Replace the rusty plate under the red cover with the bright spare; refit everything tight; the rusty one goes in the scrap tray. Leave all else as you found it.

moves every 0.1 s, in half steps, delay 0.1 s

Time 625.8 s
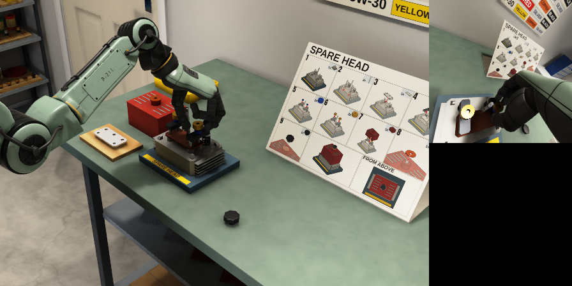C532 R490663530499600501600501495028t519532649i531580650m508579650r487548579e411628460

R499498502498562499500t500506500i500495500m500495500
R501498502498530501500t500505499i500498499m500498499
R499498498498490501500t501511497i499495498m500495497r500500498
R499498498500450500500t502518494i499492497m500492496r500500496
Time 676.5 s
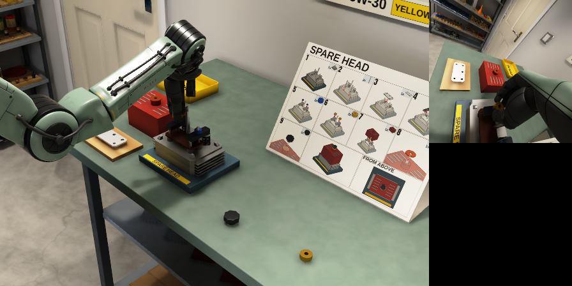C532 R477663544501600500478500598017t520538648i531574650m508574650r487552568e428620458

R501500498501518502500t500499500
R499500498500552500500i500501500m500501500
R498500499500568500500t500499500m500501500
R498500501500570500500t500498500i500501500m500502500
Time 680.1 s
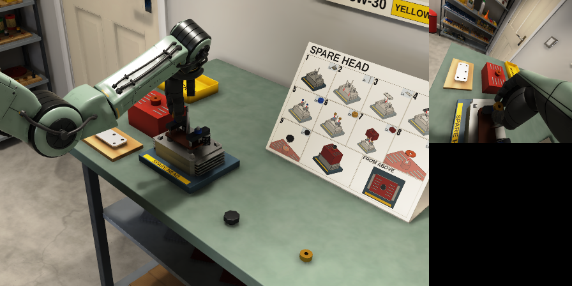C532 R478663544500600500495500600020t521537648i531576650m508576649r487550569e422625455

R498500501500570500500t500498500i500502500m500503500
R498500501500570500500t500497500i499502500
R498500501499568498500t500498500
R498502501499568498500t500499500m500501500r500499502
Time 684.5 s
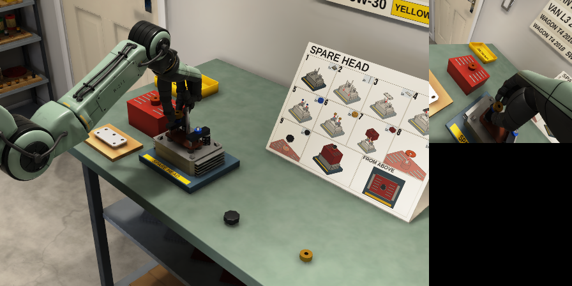C532 R477663544499600500560500580029t520532648i531581650m508580650r487549579e411632453

R498500501499570498500
R499500502499570498500
R499500502498570499500
R499500502498570501500t500502500i500499500m500498500
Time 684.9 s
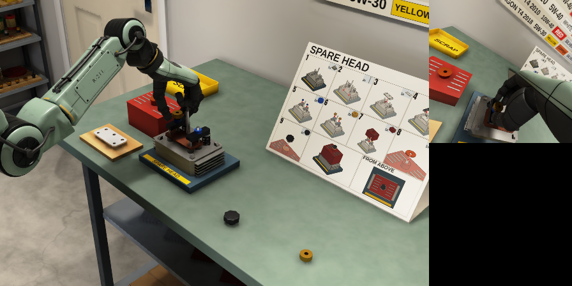C532 R477663544500600501593500537029t520532648i531581650m508580650r487549579e407631459

R499500502498572501500t500504500i500496500m500496500
R501498502498568499500m500496500
R501498502498544499500t500504500i500496500m500496500
R500500500498512499500t500499500i500501500m500501500
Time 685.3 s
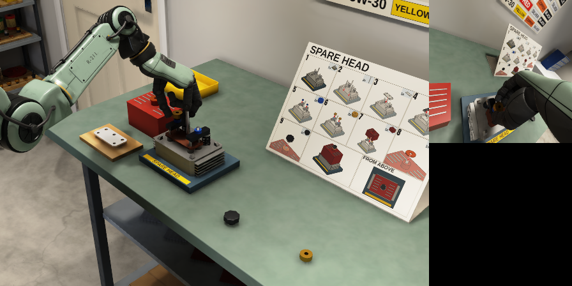C532 R477663545500600501600500492022t520536649i531577650m508576650r487549579e407624468

R499500498498472501500t500506499i500498500m500498499r500500499
R499500498500440500500t501513496i499495498m500495497r500500496
R501500498500430500500t501515496i499493498m500492497
R501498498500430500500t501515495i499493498m500492497r500500496
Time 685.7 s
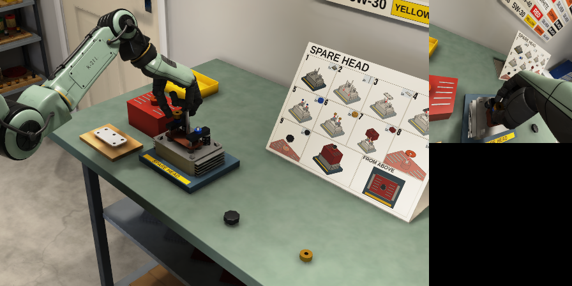C532 R477663544500600499596500528017t521539648i530575649m508575649r487549576e406629461

R501498498502430499500t500517494i499492498m500491497r500500497
R501498498502430499500t500520493i499491497r500500497
R501498498500430500500t500521493m499490496r500501497
R504498499501430502500i498490497m499489496r500501497
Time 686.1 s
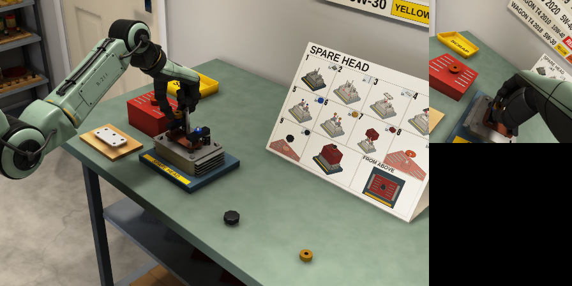C532 R477663544501600499569500573016t521540647i531575649m508575649r487549572e410632454

R504498499502430501500r500501497
R504498499502430501500
R504498499501430502500r500501497
R504498499501430502500
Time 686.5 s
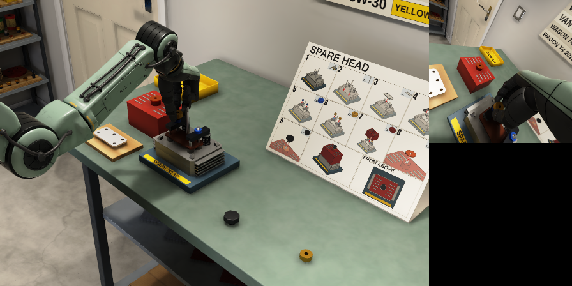C532 R477663544500600499522501598016t521540648i530575649m507574649r487550569e418628454

R504498499501430502500
R502498499501430502500t499518494i499491497m500491497r500501499
R502498501501452502500t500507498i500496499m500496499r500501500
Rt500499500i500501500m500500499r500500501
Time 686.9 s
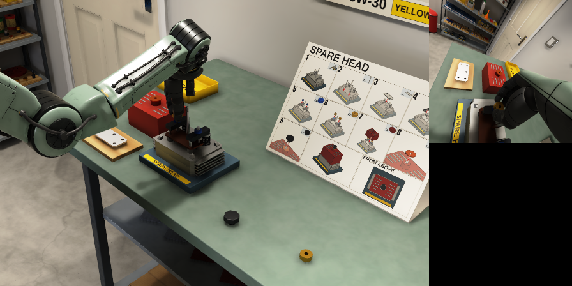C532 R477663544500600500475500597016t521539648i531575649m508574649r487551567e428620458

R502498499500520500500m500501500r500499501
R500500500500554500500t499500500i499501500m500501500
R498500499500570500500t499500500i500501500m500501500
R498500499500570500500t500499500i500502500m500502500
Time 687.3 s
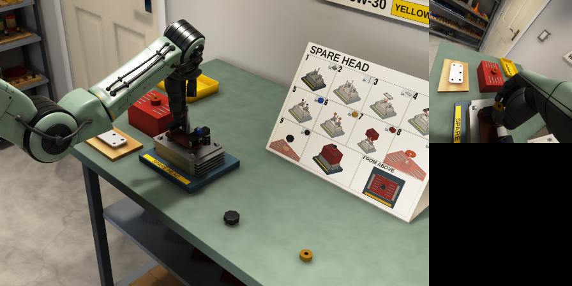C532 R478663544499600500508500600021t521537648i530577650m508576649r487550568e421626455

R498500501500570500500t501498500i500502500m500503500
R498500501499570498500
R498502501499568498500t500498500r500499502
R499500502499568498500t499498500m500501500r500499506
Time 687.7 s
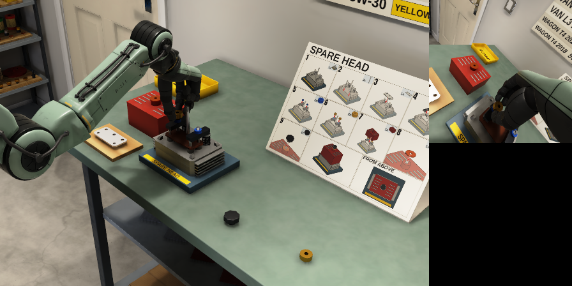C532 R477663544499600500558500582025t521535648i530579650m508579649r487550569e412631453

R499500502499568498500t499498500r500499507
R497500503498568499500t499498500i500501500m500501500r500499507
R497502503498568501500r500499505
R499500502498570499500t499500500i501500500m501500500r500499504
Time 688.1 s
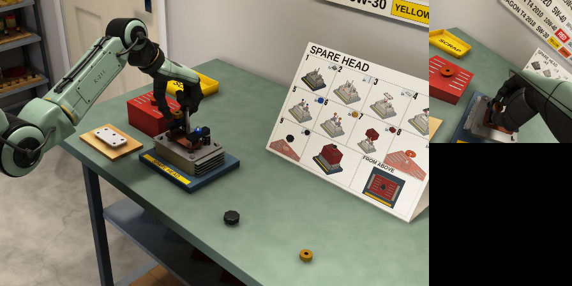C532 R477663544499600501591500542028t520533648i530580650m508580649r487548577e407631458

R500500500498572499500t499504500i500496500m501496500r500500503
R499500502498572499500
R499500502498552501500i500496500m500496500
R499500502498522501500t500499500i500501500m500501500
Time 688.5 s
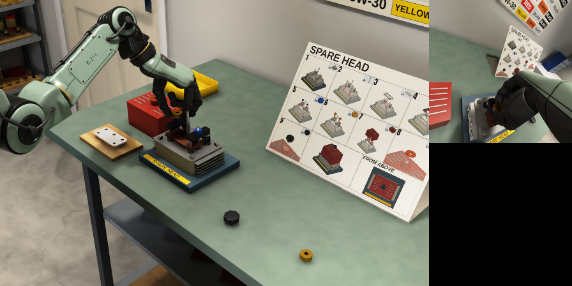C532 R477663545500600501600500493021t519536648i531576650m509577650r487548580e407625468

R499500498498482501500t501507498i500498499m499497499r500500498
R499500498498446501500t502515496i499494498m499493497r500500496
R501500496500432500500t501513497m499494498
R501498496500430500500t500514496m500493497r500500496
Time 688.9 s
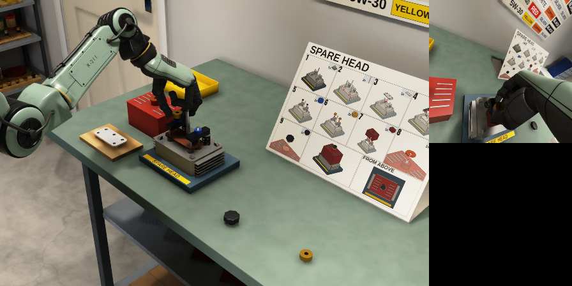C532 R477663544500600500597500524017t521539648i530575649m508575649r487549577e406629462

R501500498500430500500t499515495i499493498r500500497
R504500499502430499500t499517494i499491497m500492496r500500497
R503498497502430499500t499520493i499490497m500491496r500500497
R503498497501430502500m500491497r500501497
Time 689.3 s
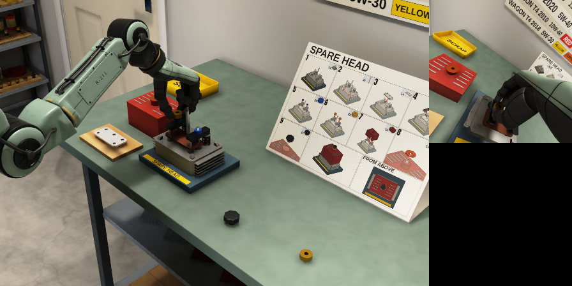C532 R477663544500600499576500565016t521539648i531574649m508575648r487549573e408632456

R504498499501430502500t499520493i498490497m500490497r500501497
R504498499502430501500r500501497
R504498499502430501500
R504500499500430500500r500501498
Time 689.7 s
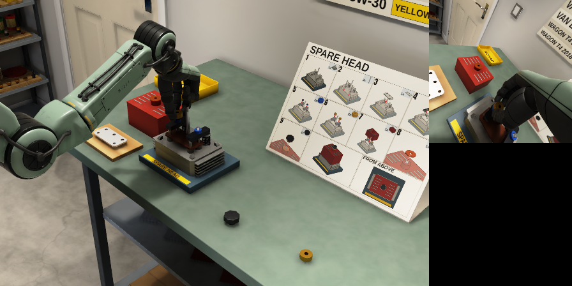C532 R477663544500600500526500597016t521539648i531574649m508575649r487550569e417629454

R504500499500430500500
R504498499501428502500
R504498499501444502500t499510497i499495499m500495498
R502498499501472502500t500499500i500499500m500499500r500499501
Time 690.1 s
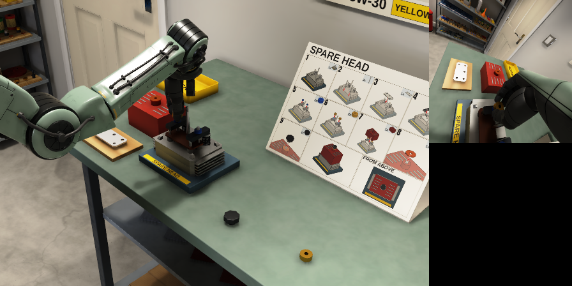C532 R477663544501600500480500598016t521539648i531574649m508575649r487551568e425622457

R502498499501510502500i500501500m500501500
R500500500501546502500
R499500498500566500500t499500500i500501500m500501500
R498500499500570500500t500499500i500501500m500501500
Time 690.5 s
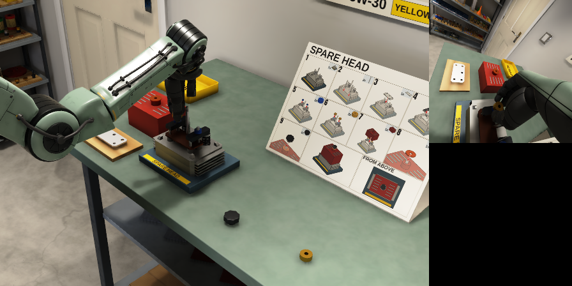C532 R478663544499600500497500600020t521537648i531576649m508576650r487550569e425623456

R498500501499570498500t500498500i500502500m500502500
R500500500499568498500m500502499
R499500502500568500500
R497502503500568500500t500499500m500501500r500500503
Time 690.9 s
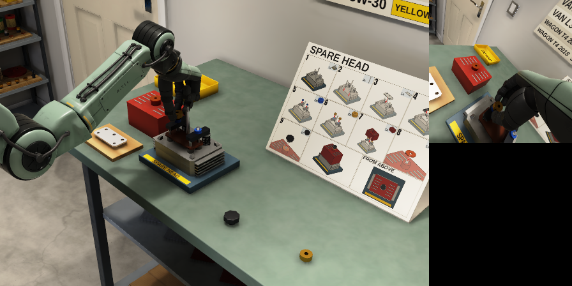C532 R477663544499600500554500584024t521535648i531578649m508579649r487550569e412631453

R496502501498568499500t499498500r500499506
R498500501498568499500i500501500m500501500r500499507
R499500502499568498500m500501500r500499506
R499500502498570499500t499498501r500500505
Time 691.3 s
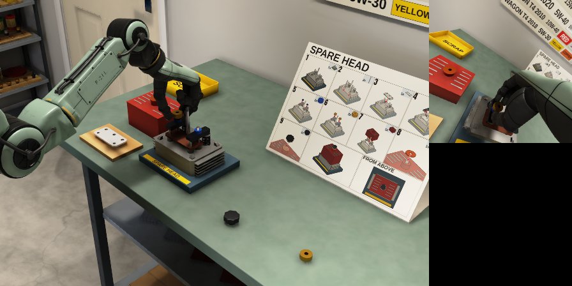C532 R477663544500600501589500545027t520533648i531579649m508580649r487548576e407631457

R499500502498570501500t499502501i500497501m500497501
R499500504498572501500t499503501r500500502
R499502502498560501500t500505500i500496500m500496500
R499500502498532501500m500499499
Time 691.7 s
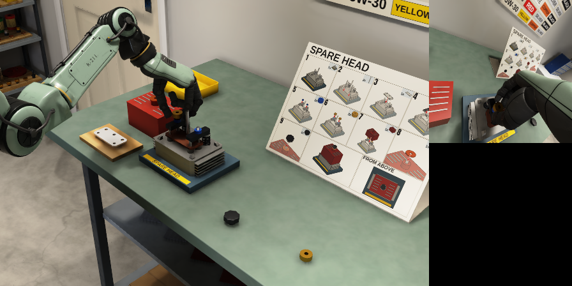C532 R477663545500600501600500499023t519535649i531577650m508577650r487548579e406627465

Rt501511497i499494498m499495498r500500498
Rt502519494i498490497m499491497r500500496
Rt502525491i498488496m499488495
Rm500489496r500500496
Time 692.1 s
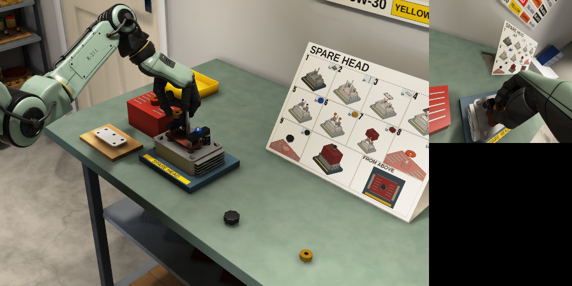C532 R477663545500600501600500491017t520539648i531574649m508575649r487548576e407624469

Rt502523492r500500497
R501498498500486500500t502522493r500500497
R501498498500456500500t502521493i498490497r500501497
R501498498500434500500t501520493m499491496r500501497
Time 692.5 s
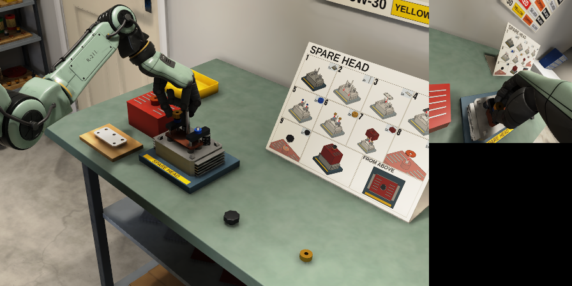C532 R477663545500600500600500506016t520539648i531573649m508575649r487549572e406627465

R501498498500430500500t501518494i499492497m500492497r500501497
R501498498500430500500t500515496i499492498m500494498r500501497
R501498498502430499500i499493498
R501498498502430499500t499514496r500501498
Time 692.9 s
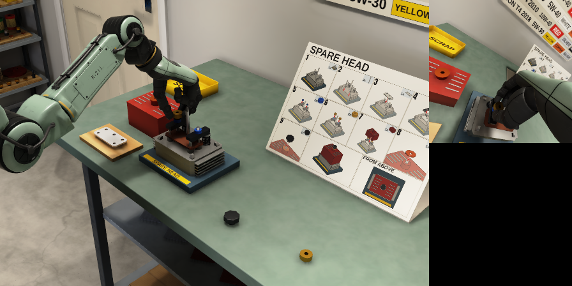C532 R477663544500600499582500557017t520538648i531574650m508575649r487550569e408632456

R501500498501430502500t499513496i499494498m500495498r499502499
R503500497501430502500t499511497
R504500499502432501500t499509497i499495498m500496498
R504500499502432501500i499495499
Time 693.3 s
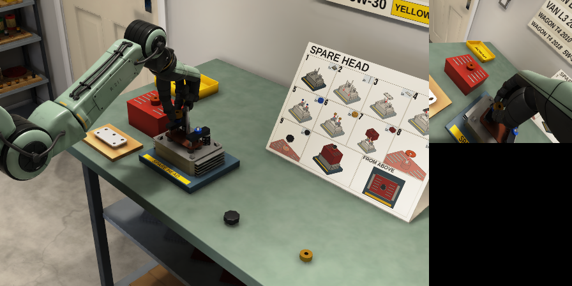C532 R477663544501600499542500591017t520538649i531574649m508575649r486552568e414630453

R501498498501430502500i499496499m500497499
R502498499501430502500t499513496i499494498m500495498
R504500499501428502500t499516495i498491497m499492497
R504498499501436502500t500511497i499494498m500495498
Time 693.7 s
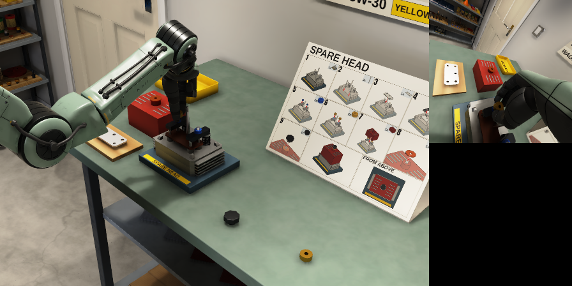C532 R477663544501600500489500599017t520538648i531574650m508575649r486552568e425623456

R502498499501464502500t500502500i500499500m500499500
R502498499501498502500t500499500i500501500m500501500
R500498500500536500500i500501500m500502500
R498500499500562500500t499499500i500501500m500502500
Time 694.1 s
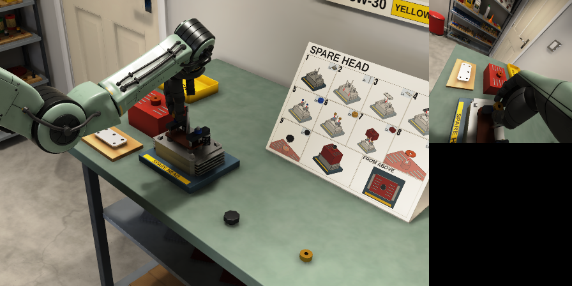C532 R478663544500600500486500599020t520536649i531576650m508576649r486552568e426622457

R498500499500570500500t500499500i500501500m500502500
R498500501500570500500t500497500i500503500m500504500
R498502501500570500500m500503500
R498502501499568498500m500502500
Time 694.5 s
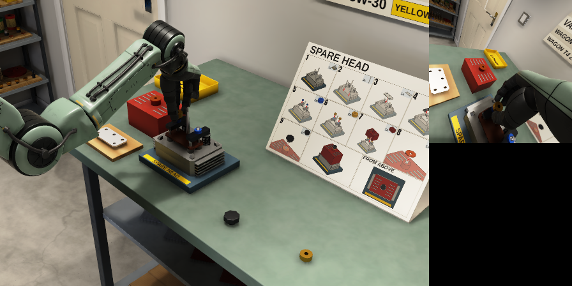C532 R477663544499600500539500592026t520534648i531579650m508580649r486552568e415630453

R498500501498568499500t500499500i500502500r500498505
R496500501498568501500t500499500i499501500r500499506
R497502503499568498500r500499506
R499502502499568498500t500499500r501499506
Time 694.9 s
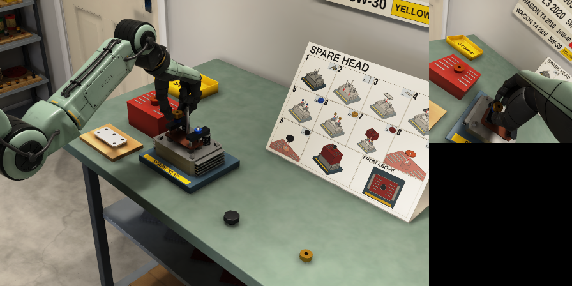C532 R477663544500600501580500559028t520533648i531580650m508580649r486551573e408632455

R499500502498568501500r501498505
R499500502498570501500t500502500i500497500m500498500r501498505
R499502502496572499500t500504500i500495500m500496500r500499503
R499500502496566499500i500495500
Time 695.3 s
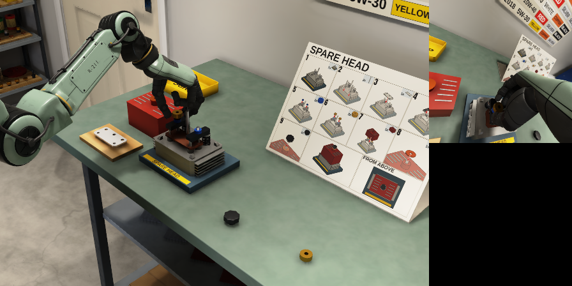C532 R477663544500600501600500509025t520534648i531578650m508578649r487548579e406627464

R498500501498540499500t500504500i500496500m500496500
R500500500498506501500m500499500
R499500498498468501500t501512497i499495498m500496498r500500497
R499500498498440501500t502520493i499490496m499492496r500500496
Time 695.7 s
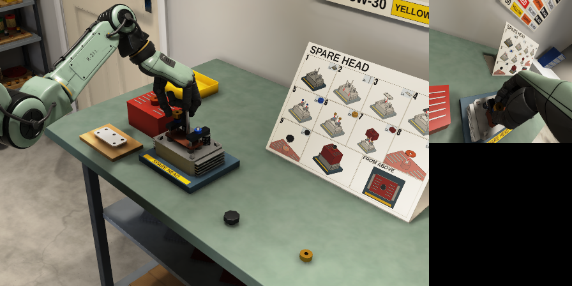C532 R477663545500600500600500502019t520537649i530574650m508576649r487548579e406626466

R501500496500430500500t502522492m499491496
R501500496500428500500t501522492i498488496m500490496r500500496
R503498497500428500500
R503498497501430502500r500500497
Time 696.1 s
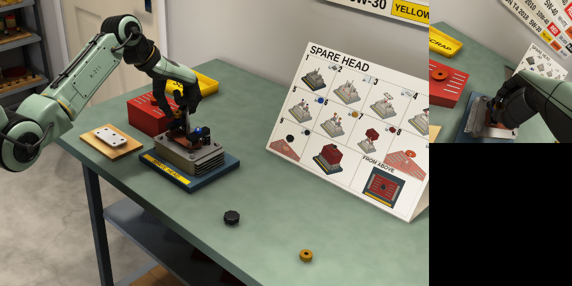C532 R477663544500600499584500554016t521539648i531574649m508575649r487548574e408631457

R503500497502432501500t500521493r500501497
R503498497502430501500
R503498497500430500500t499521493r500501497
R504500499500430500500
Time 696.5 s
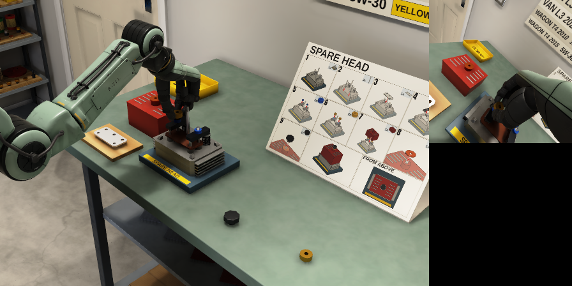C532 R477663544500600499546501589016t521539648i531574649m508575649r487549571e413631453

R504498499502430501500t499520493i498489497r500501497
R504498499501430502500
R504500499501428502500t499519494i499490497m499491497r500501498
R504500499501430502500t499515496i499492498m500493498r500501499
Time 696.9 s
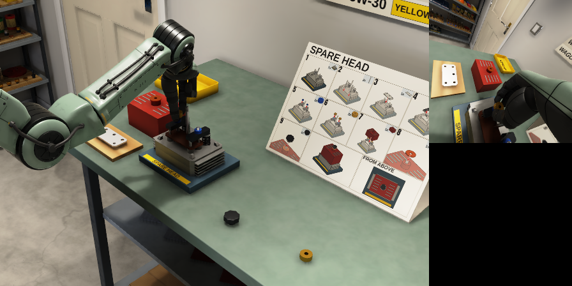C532 R477663544500600500494500600016t521539648i531573650m508575649r487550568e424624456

R504498499501454502500t500506498i499497499m500497499r500500501
R504498499501486502500t500500499i499501500m501500500
R502500499500526500500t500499500m500501500r500499501
R502500499500558500500i500501500
